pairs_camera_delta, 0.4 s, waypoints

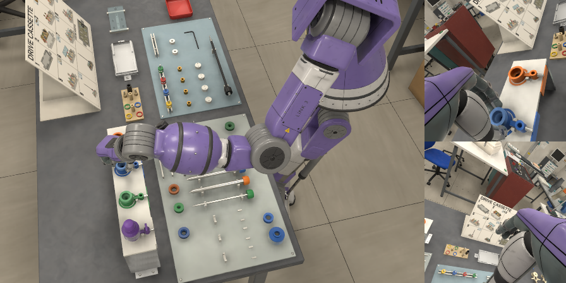R -60 -405 1087, 0 57 82, -99 -9 6, 96, tips 15 -12 123, 21 106 124, 4 106 125, -13 107 122. L -237 57 1170, 0 57 82, 85 43 -30, 27, tips 14 -24 124, 24 -66 125, 6 -66 125, -10 -43 56. Base. Camera 1141, 0 -57 -82

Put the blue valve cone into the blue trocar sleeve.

R: position x=+0 y=+0 z=+0 | L: position x=+0 y=+0 z=+0 grip=+11 thumb thumb_x=+0 thumb_y=+4 thumb_z=+0 index index_x=+0 index_y=-6 index_z=+0 middle middle_x=+0 middle_y=-7 middle_z=+0 ring ring_x=+0 ring_y=+1 ring_z=+5 | base forward=+0 left=+0 turn_left=+0.0
